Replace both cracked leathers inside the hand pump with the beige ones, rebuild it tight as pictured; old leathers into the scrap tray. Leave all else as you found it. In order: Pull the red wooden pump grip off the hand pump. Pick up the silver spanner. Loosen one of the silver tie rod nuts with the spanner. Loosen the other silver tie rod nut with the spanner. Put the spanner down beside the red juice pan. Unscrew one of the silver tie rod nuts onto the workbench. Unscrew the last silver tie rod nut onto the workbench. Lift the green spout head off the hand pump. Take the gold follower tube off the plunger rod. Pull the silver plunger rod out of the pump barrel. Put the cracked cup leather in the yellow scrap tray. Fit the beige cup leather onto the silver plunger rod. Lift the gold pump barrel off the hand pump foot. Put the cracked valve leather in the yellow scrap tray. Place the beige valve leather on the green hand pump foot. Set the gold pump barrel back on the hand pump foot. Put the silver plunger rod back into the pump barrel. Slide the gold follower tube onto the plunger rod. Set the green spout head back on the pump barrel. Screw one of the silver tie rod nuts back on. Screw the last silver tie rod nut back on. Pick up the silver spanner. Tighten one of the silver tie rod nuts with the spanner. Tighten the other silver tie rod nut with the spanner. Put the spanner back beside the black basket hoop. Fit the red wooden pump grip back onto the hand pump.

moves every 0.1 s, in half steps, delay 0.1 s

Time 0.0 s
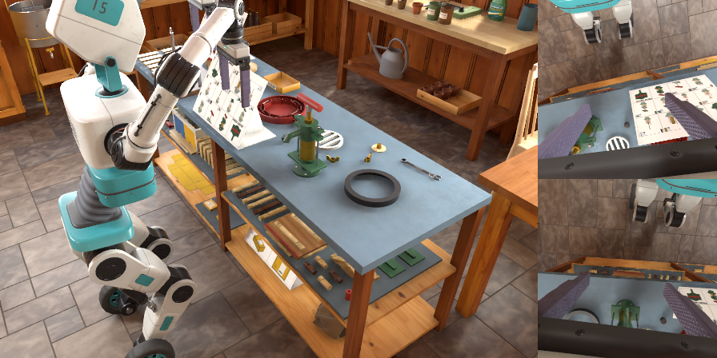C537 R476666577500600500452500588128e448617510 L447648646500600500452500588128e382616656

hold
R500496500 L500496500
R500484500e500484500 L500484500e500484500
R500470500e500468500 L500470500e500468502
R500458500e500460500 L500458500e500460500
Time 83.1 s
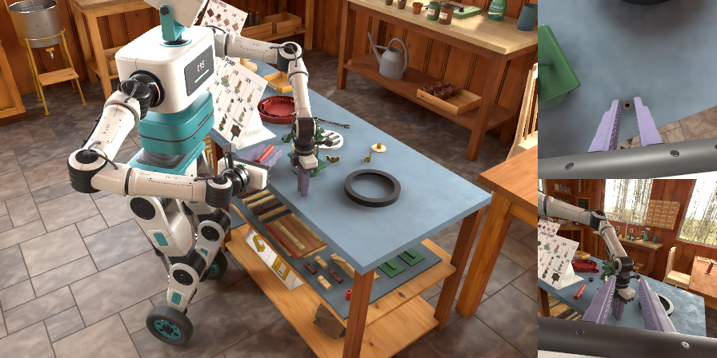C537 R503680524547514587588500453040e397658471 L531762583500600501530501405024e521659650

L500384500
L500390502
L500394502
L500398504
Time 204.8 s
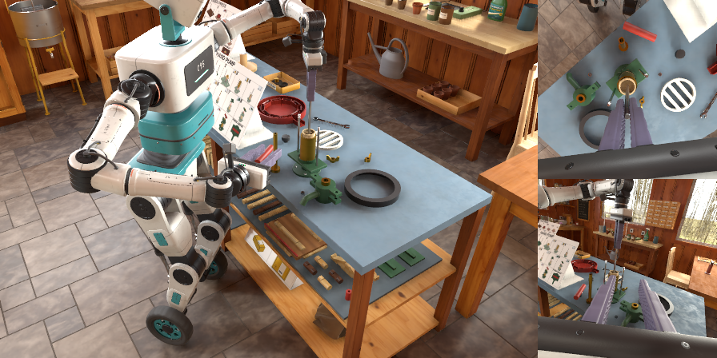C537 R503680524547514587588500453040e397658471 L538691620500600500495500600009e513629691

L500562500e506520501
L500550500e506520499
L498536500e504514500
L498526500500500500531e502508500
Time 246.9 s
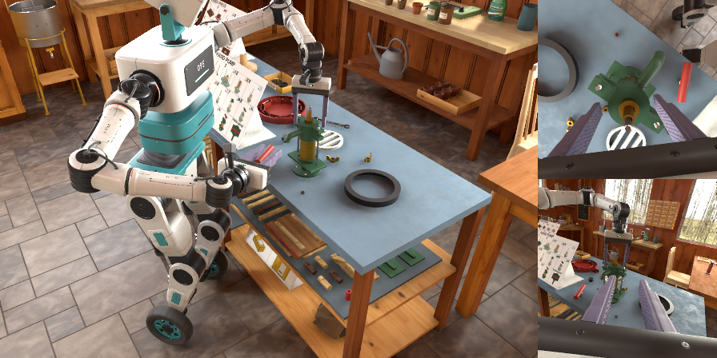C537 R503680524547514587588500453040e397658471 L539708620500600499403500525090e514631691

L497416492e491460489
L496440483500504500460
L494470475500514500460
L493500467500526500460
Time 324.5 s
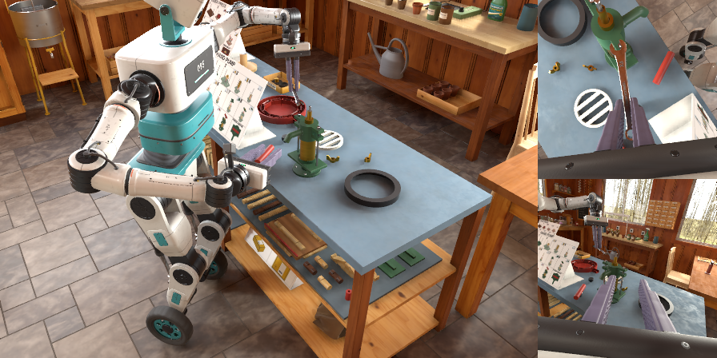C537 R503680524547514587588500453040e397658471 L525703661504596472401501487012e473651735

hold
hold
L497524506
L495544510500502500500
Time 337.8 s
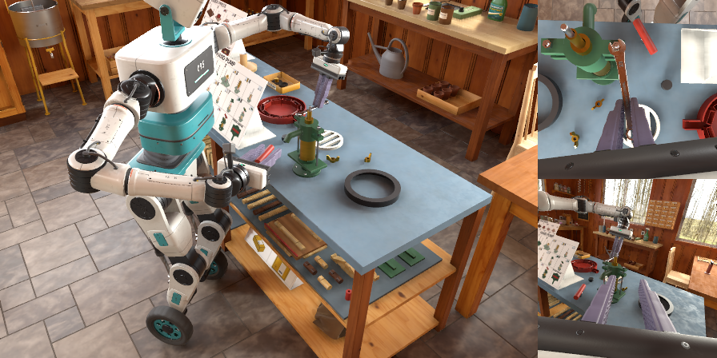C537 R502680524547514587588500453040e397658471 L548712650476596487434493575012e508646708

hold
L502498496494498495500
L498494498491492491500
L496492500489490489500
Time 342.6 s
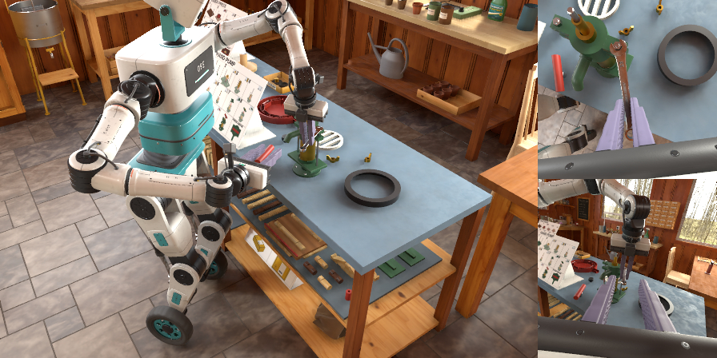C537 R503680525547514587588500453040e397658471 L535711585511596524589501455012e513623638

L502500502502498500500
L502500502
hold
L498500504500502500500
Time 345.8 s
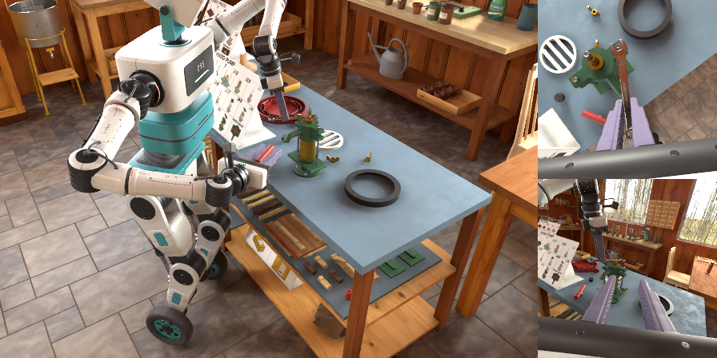C537 R503680525547514587588500453040e397658471 L519700601523597506523501403012e509609668

L547520428500416498500e507518386
L547522430502416496500e501526388
L544522436503422494500
L526512458501452494500
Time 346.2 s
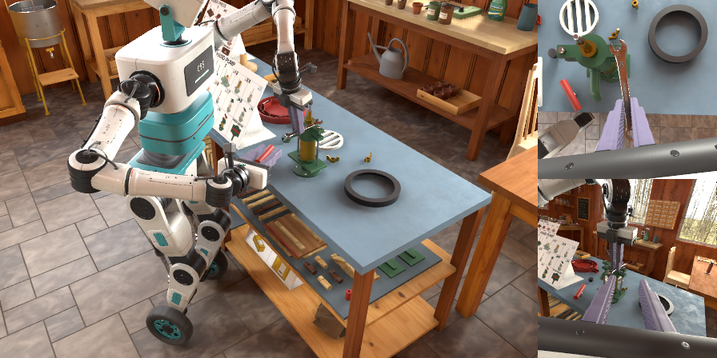C537 R503680524547514587588500453040e397658471 L529704586515597521577503436012e510615642

L509504487
hold
hold
hold
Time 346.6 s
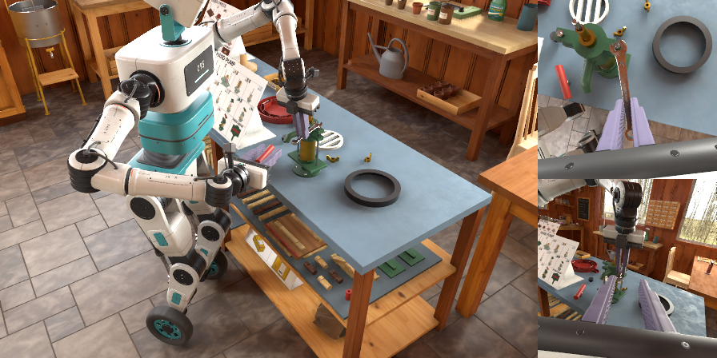C537 R503680525547514587588500453040e397658471 L530705585515596522581501441012e510616640

hold
L499522494
L497542488500498498500
L502532498
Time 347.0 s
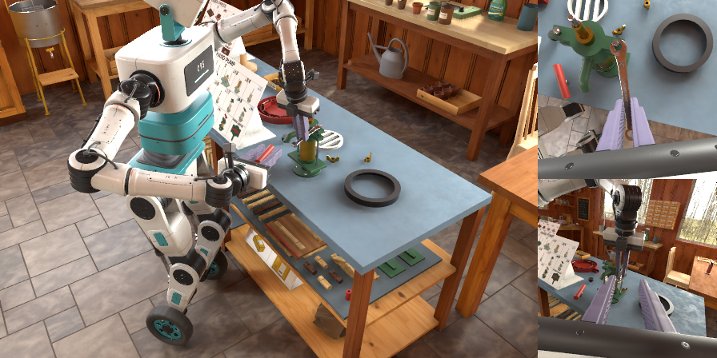C537 R503680525547514587588500453040e397658471 L530710583515596522581501441012e510618638

L507508513500500500500
L508500523
L510500523
L505500513
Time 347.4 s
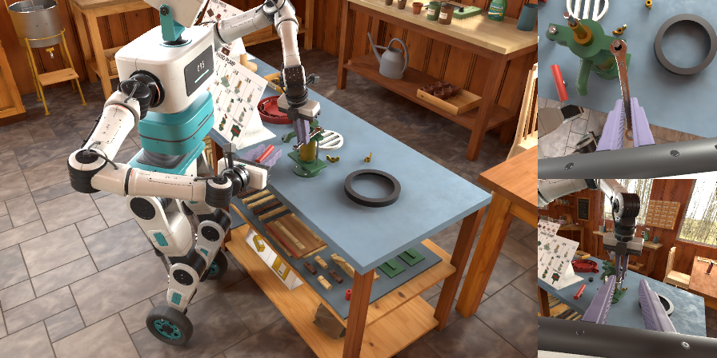C537 R503680525547514587588500453040e397658471 L531711586515596522581501442012e511618640

hold
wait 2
L500500504
L495500508502504500500
L482498520502520500500
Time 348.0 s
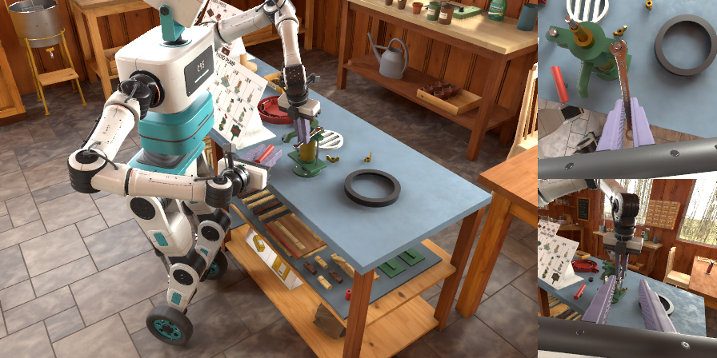C537 R503680524547514587588500453040e397658471 L531711587515596522581500441012e512618642

L471498533502538500500
L466500543504548500500
L467500549504550500500
L471500553506550503500
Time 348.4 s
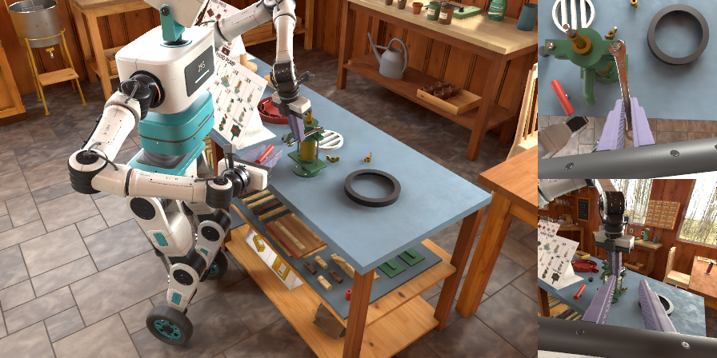C537 R503680524547514587588500453040e397658471 L526711592523596514560498420012e512613652

L476500556508550503500
L483500555508544503500
L487500551508538501500
L493500552508536501500e495494550
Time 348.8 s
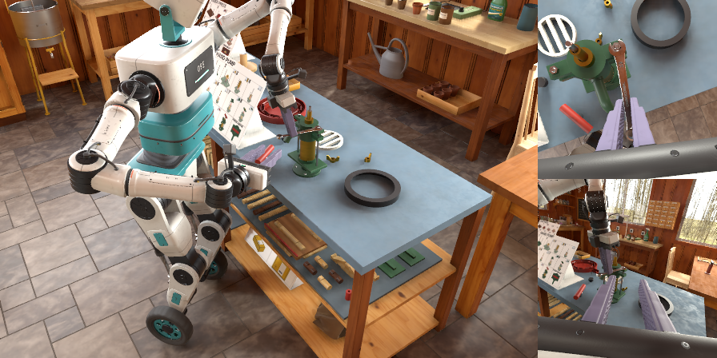C537 R503680524547514587588500453040e397658471 L521711600526596505528498404012e512612665

L495500552508538501500e493496552
L499500552508536499500e495500556
L503500553508536499500e492504558
L507500553508536499500e490506559
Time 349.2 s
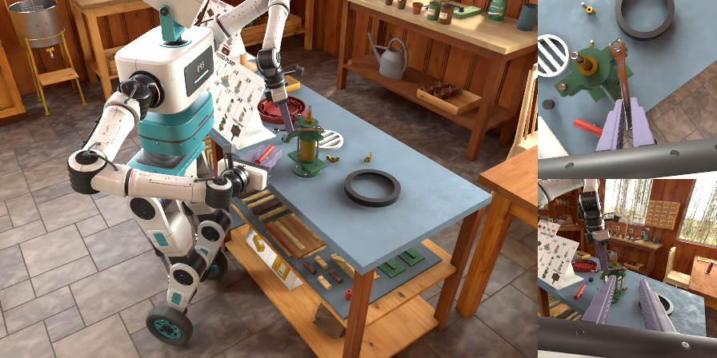C537 R503680524547514587588500453040e397658471 L520711607527596498501497400012e510613677

L511500553508536499500e488508559
L515500552508536497500
L517500550506534497500
L518500540506524497500
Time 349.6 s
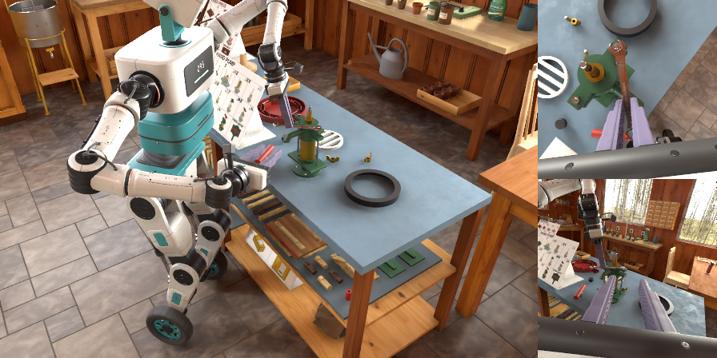C537 R502680524547514587588500453040e397658471 L521711614525596490473497404012e508616692

L515500530508510497500
L509500511508498497500
L502500496508490497500
L503500494504490496500
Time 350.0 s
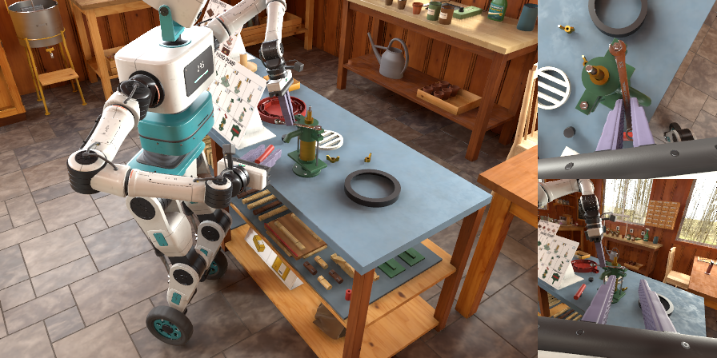C537 R503680524547514587588500453040e397658471 L521711616525596490467499406012e508616690

L502500496
hold
hold
L484500496500496500500
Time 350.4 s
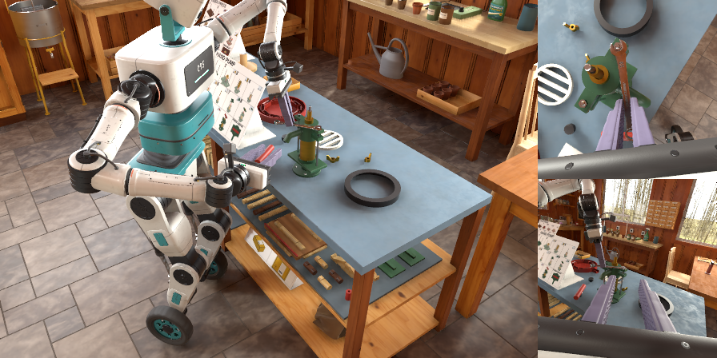C537 R503680525547514587588500453040e397658471 L521711615526596492470500405012e508616689

L466496495500492500500
L464480497
L474464497502498500500
L491450493500494500500e482470498
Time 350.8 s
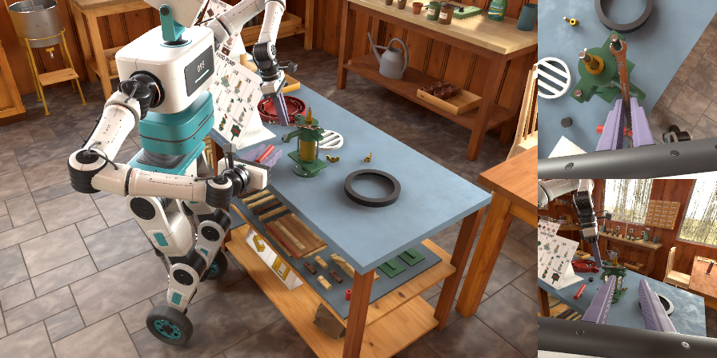C537 R503680524547514587588500453040e397658471 L516709614526596493473501404012e508613687

L504446484500484502500
L518466460502456504500
L530496435501428506500
L534514423502416502500e513490369
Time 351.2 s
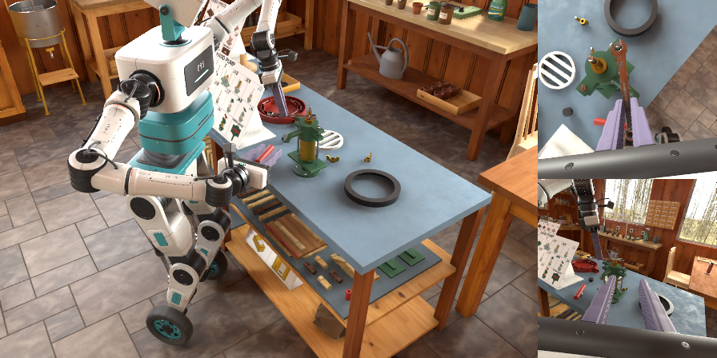C537 R503680525547514587588500453040e397658471 L517699608525597501498501400012e507607673

L534520423500414498500e505500370
L533522425501416494500e498514373
L533520429501422492500
L520512456501452492500
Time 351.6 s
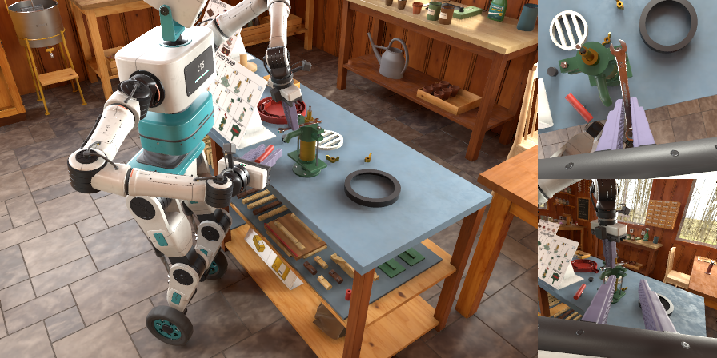C537 R503680525547514587588500453040e397658471 L525704591520596518560503420012e508610645

L508504485
L502500500498498498500
hold
L500502500
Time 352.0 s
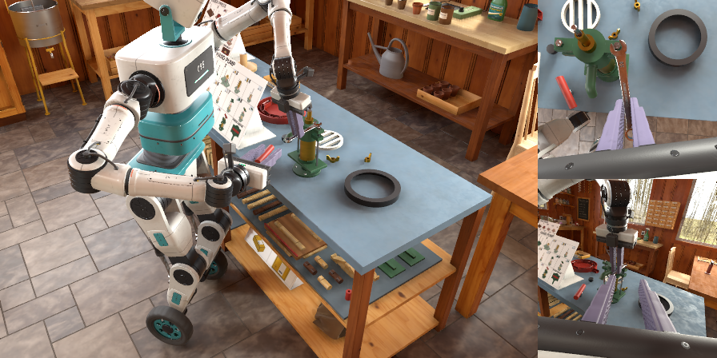C537 R503680525547514587588500453040e397658471 L526705587519596520571501429012e507610642

L496522496
L495540493500502500500
L502530502
L509510513
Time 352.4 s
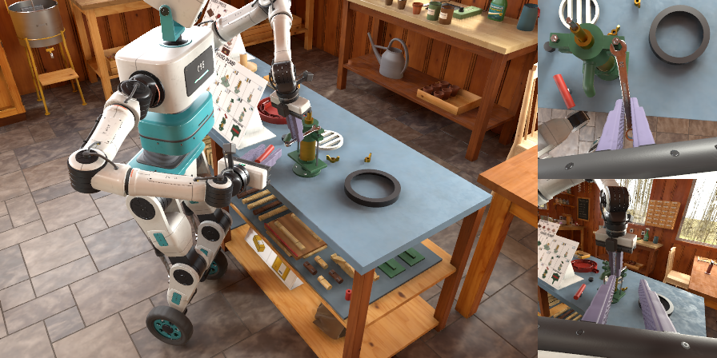C537 R503680524547514587588500453040e397658471 L526711586519596520570501429012e508613640

L510500519
L510498519
L507498513
hold
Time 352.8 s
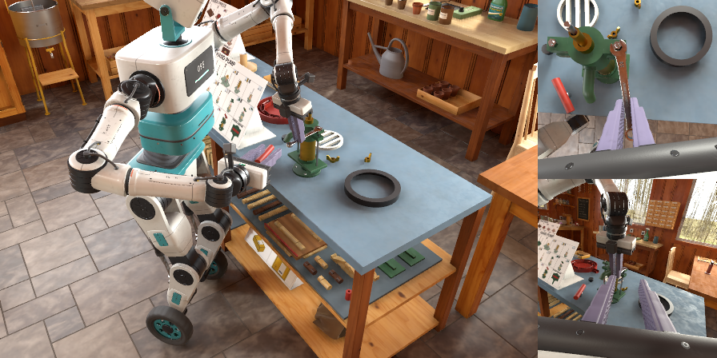C537 R503680525547514587588500453040e397658471 L528711590519596519570500428012e509612644

L504500504502498500500
hold
hold
L499500508
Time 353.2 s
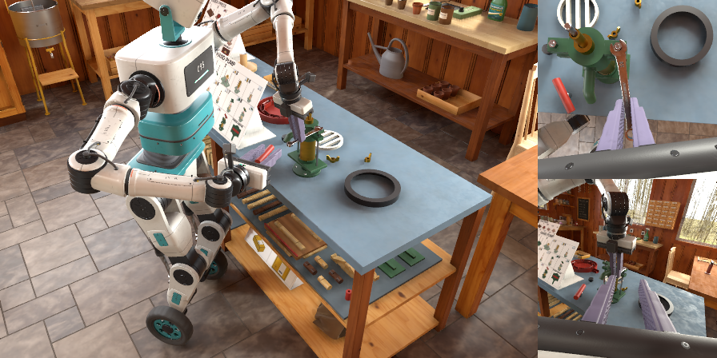C537 R503680524547514587588500453040e397658471 L528711590519596519570501429012e509613644

L495500514502502498500
L485500527502514500500
L478500536502526500500
L475500546506532501500
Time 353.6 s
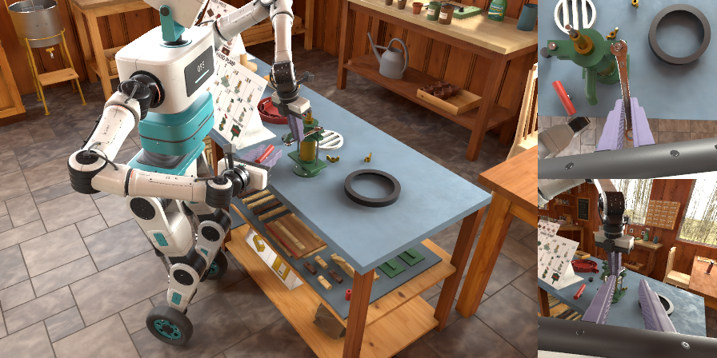C537 R503680524547514587588500453040e397658471 L527711591522596515564498423012e509610649

L473500550508534503500
L480500544510524503500
L486500537510510503500
L491500531510504503500
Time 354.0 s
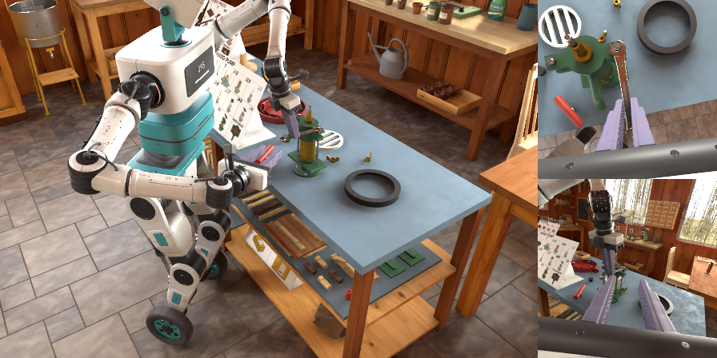C537 R503680524547514587588500453040e397658471 L524711595525596510546496412012e509609655

hold
hold
L492502525
hold
L491502527
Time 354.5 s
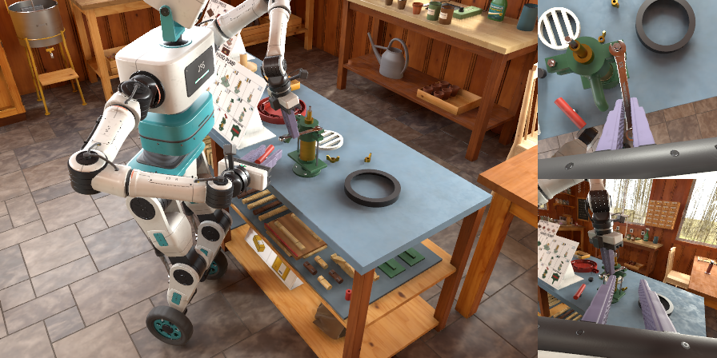C537 R503680524547514587588500453040e397658471 L523711596525596509545497411012e509609655

L491502529510504503500
L491502533510506503500
L491502535510508501500
L491502535510510501500
L491502535510510501500
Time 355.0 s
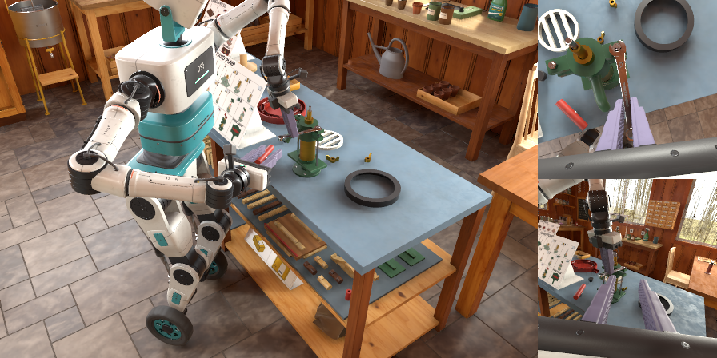C537 R503680524547514587588500453040e397658471 L523711597526596508541496409012e509609658

L491502535510508501500
L493502535510508501500
L492502537510510501500
L492502537510510501500
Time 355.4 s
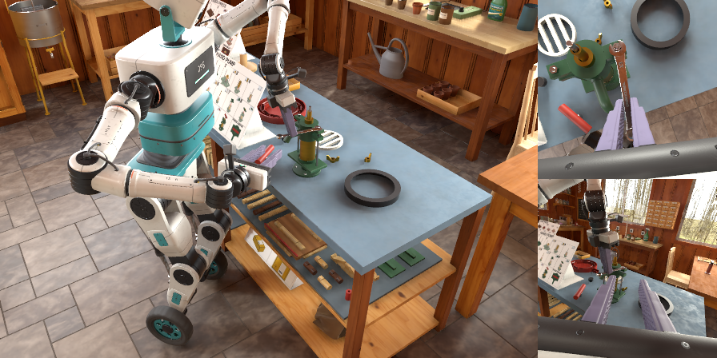C537 R503680524547514587588500453040e397658471 L522711598526596506534496406012e509608661

L492502537510508501500
L494502538512508501500
L494502538512508501500
L494502538510508501500
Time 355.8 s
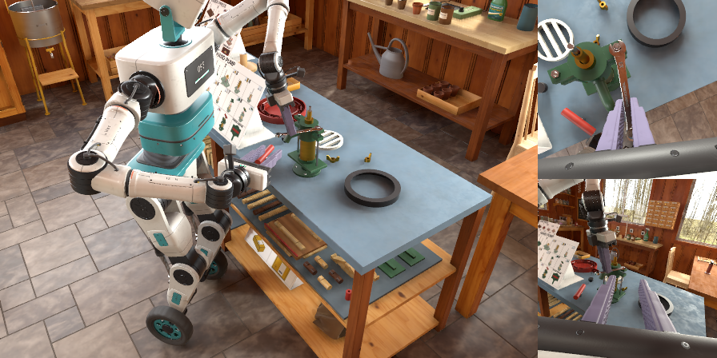C537 R503680524547514587588500453040e397658471 L521711600527596504527496404012e509608663

L494502538510508501500
L496502538510510501500
L496502540512510501500
L496502538512508501500
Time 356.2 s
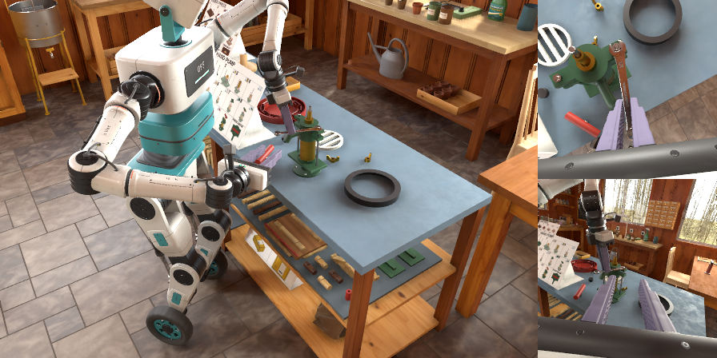C537 R503680524547514587588500453040e397658471 L521711602527596502520496402012e509608667

L498502538510508499500
L498502540510508499500
L498502540512508499500e495492508
L500502538512508499500e495492508
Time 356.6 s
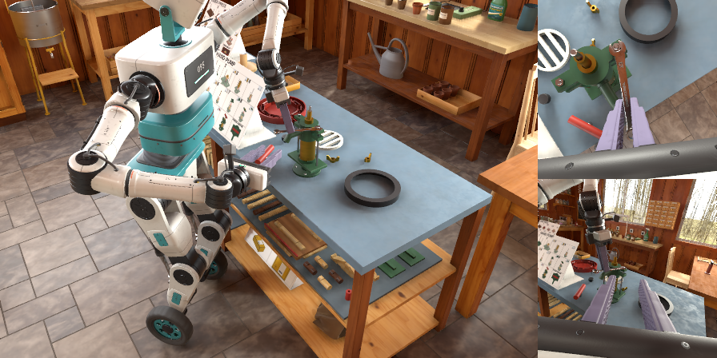C537 R503680524547514587588500453040e397658471 L521710603527596500515496401012e509609669

L500502538512508499500e497496510
L500502542512510499500e499498514
L500502544512510499500e498498516
L499500506500496500500e501500494
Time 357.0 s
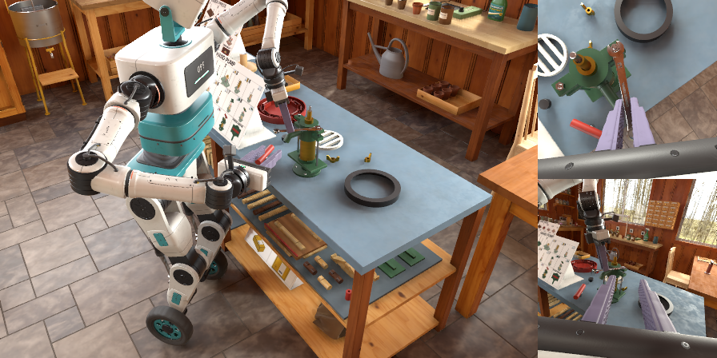C537 R503680524547514587588500453040e397658471 L521710604528596498508495400013e509608671

hold
hold
hold
R498500500 L499498506
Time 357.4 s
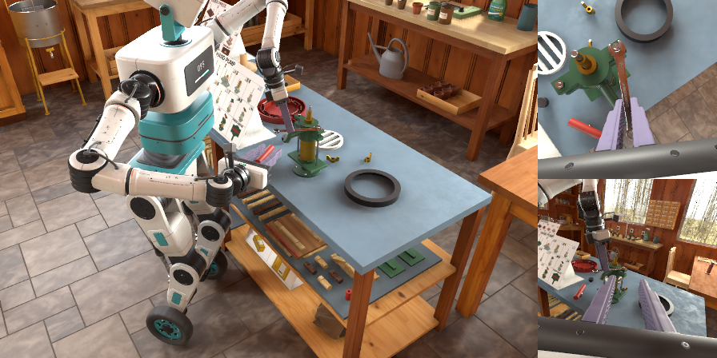C537 R503680525547514587588500453040e397658471 L521710604528596497511493401012e509608671

hold
L500500504506500501500
L502500500514492501500
R502500502 L504502500516486502500
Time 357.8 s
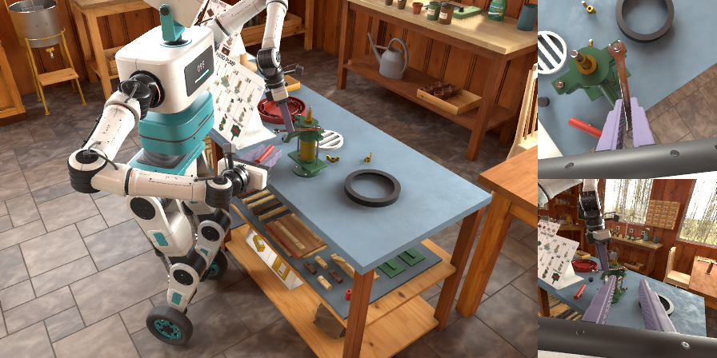C537 R503680524547514587588500453040e397658471 L521711604527596500513496401012e509608667

R502500500
L498500500
L481500492
L467494487
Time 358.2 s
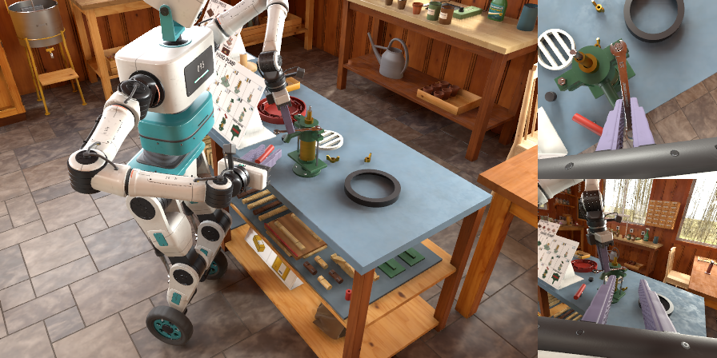C537 R503680524547514587588500453040e397658471 L521711603526596506517502402012e509608664

L465478487
L482454494500500500500
L506424505496504500500
L521402514494508499500
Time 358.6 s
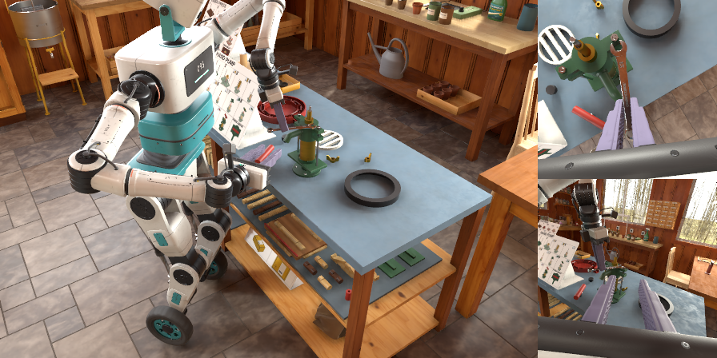C537 R503680524547514587588500453040e397658471 L515703601527596506517501402012e506604665

L528394519492512499500e472480582
L524412518492510499500
L513454509496506500500
hold
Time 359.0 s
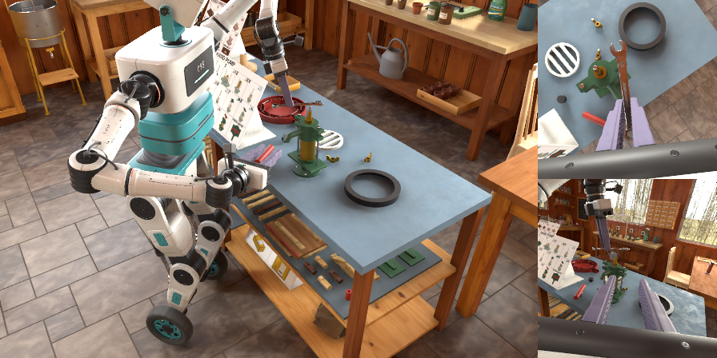C537 R503680525547514587588500453040e397658471 L520684604527596498511495401012e501601678

hold
hold
B500500498
B500500492
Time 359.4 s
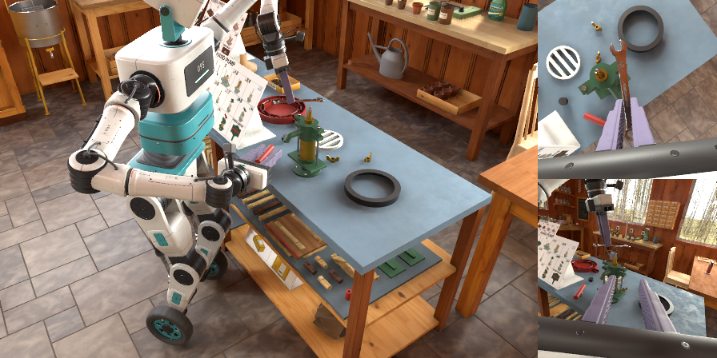C537 R503680524547514587588500453040e397658471 L520683604527596498510495401012e501601679

B500500482
B500500471
R498500498 B500500462
B500500453
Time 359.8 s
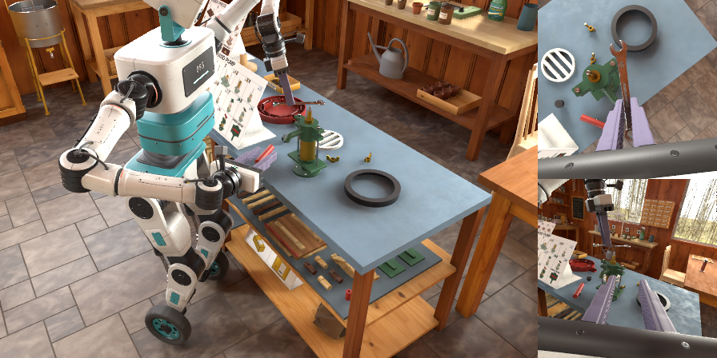C537 R497680519552514584585500447040e386658473 L520683597527596496503495400012e507601671

B500500444
R498500500 B500500437
L498498498 B500500432
B500500428
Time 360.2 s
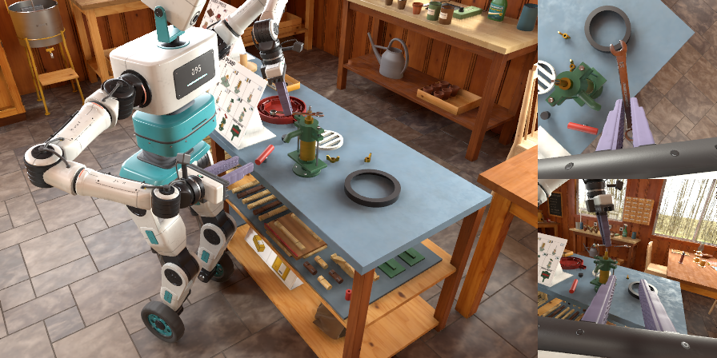C537 R482680507565514575576500435040e367658478 L517683581526596492488496401012e514601658

B500500425
L500500500 B500500423
B500500422
B500500424
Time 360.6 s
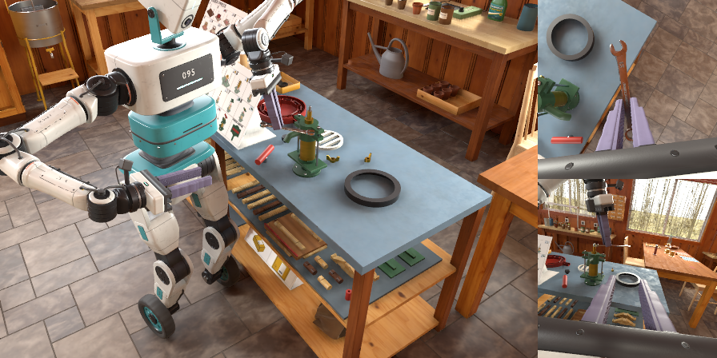C537 R453680493582514555556500417040e331658498 L506683555523596486462496408012e524601626

B500500427
R500500500 L500500500498500500500 B500500431
B500500437
B500500444
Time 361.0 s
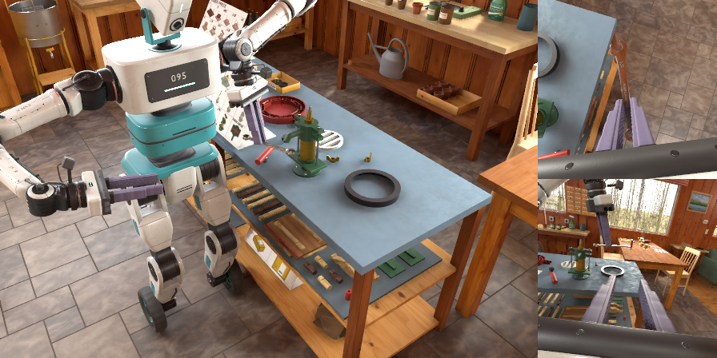C537 R426680487592514536536500407040e309658518 L491683536520596481443495418012e525601603

B500500452
R502500500 B500500460
B500500470
R502500500 L502500502 B500500480
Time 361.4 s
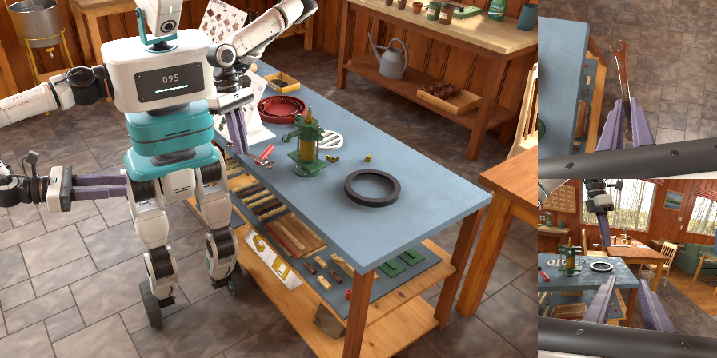C537 R408680487596514523523500403040e298658532 L480683526517596478432495427012e524601589

B500500491
R502500500 B503500499
R502500500 L502498500 B510500505
B518500509
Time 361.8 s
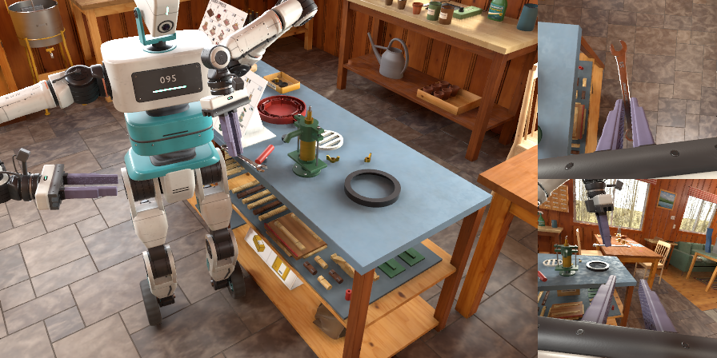C537 R406680486597514520521499402040e298658531 L479683524516596477430495429012e524601586

B527500512
B535500515
B542501519
B548501522
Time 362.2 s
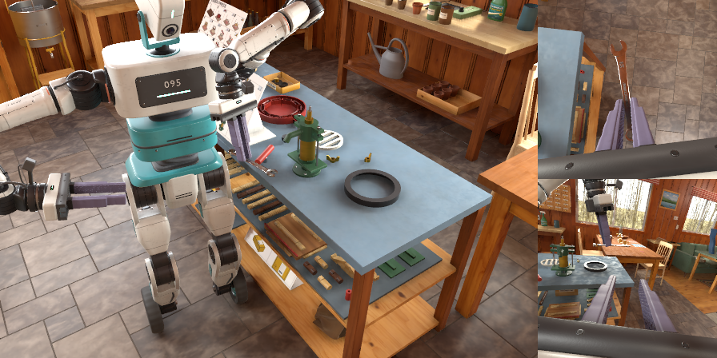C537 R416680474596514524525500403040e308658512 L487683515517596478433495426012e531601578

B554501524
R502500498 B559502527
B563502529
B566502530
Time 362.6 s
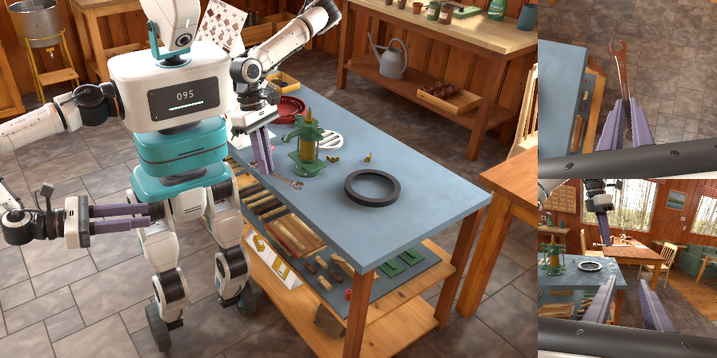C537 R437680451594514532532500405040e327658480 L505683498519596480439495421012e544601564

L502500500 B568502530
B568502531
B568502531
B566502531
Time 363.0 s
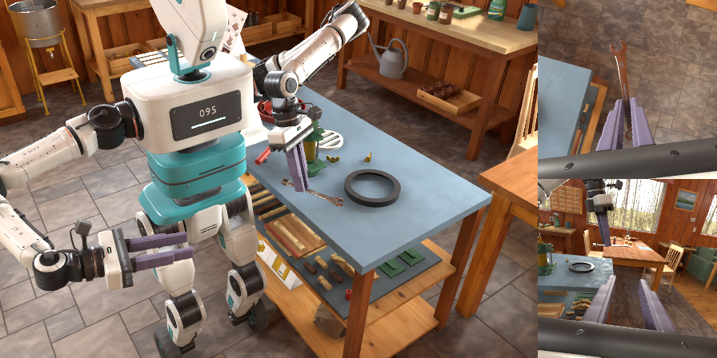C537 R465680426590514541541500409040e352658444 L528683479520596482447495415012e560601549

B564502529
B560501527
B556501526
B551501524
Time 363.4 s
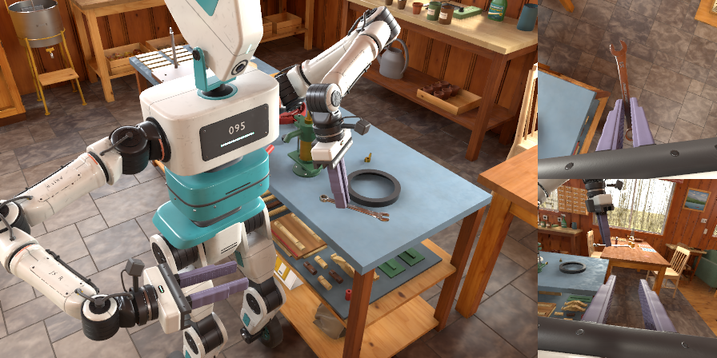C537 R492680406586514549549500413040e377658414 L550683464522596483455495411012e575601537

B545501520
B537501517
B529500514
L496498502 B522500510
